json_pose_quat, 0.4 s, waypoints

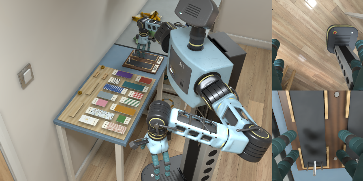R 0 -685 59, -2 2 -100, 71 70 0, 63, tips 19 -40 131, 19 39 131, -19 40 131, -19 -40 131. L 383 369 397, 0 0 -100, 0 -100 0, 112, tips 19 66 131, 19 -66 131, -19 -66 131, -19 66 131. Base. Camera 676 936 1288, -27 -69 -67, -94 35 2
{"right": {"position": [0.000, -0.685, 0.059], "rotation": [0.014, -0.385, -0.923, -0.005], "gripper": 0.063, "thumb": [0.019, -0.040, 0.131], "index": [0.019, 0.039, 0.131], "middle": [-0.019, 0.040, 0.131], "ring": [-0.019, -0.040, 0.131]}, "left": {"position": [0.383, 0.369, 0.397], "rotation": [0.000, -1.000, 0.000, 0.001], "gripper": 0.112, "thumb": [0.019, 0.066, 0.131], "index": [0.019, -0.066, 0.131], "middle": [-0.019, -0.066, 0.131], "ring": [-0.019, 0.066, 0.131]}, "base": [0.000, 0.000, 0.000]}

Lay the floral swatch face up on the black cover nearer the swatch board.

{"right": {"position": [0.084, -0.610, 0.075], "rotation": [0.013, -0.631, -0.776, -0.006], "gripper": 0.064, "thumb": [0.019, -0.039, 0.131], "index": [0.019, 0.040, 0.131], "ring": [-0.019, -0.041, 0.132]}, "left": {"rotation": [-0.001, -1.000, 0.000, 0.001]}}
